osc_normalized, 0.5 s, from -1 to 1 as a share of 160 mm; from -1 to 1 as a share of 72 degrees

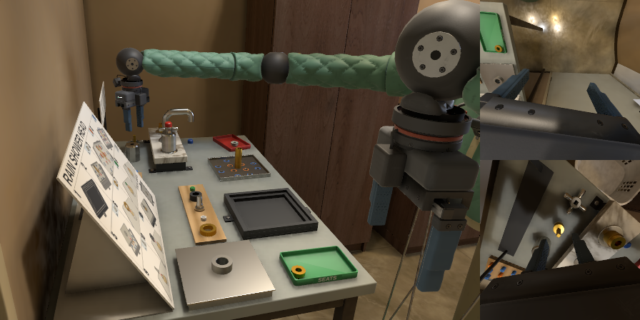R 1006 -444 95, 0 0 -100, -55 -84 0, 45. L 560 470 252, 0 0 -100, 0 100 0, 110. Base. Camera 784 812 493, -10 -92 -38, -99 9 5

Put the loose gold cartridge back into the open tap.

[0.009, 0.010, -0.053, 0.000, 0.000, -0.017, 0.19, -0.002, -0.002, 0.002, 0.000, 0.000, 0.000, -1.00, 0.000, 0.000, 0.001]
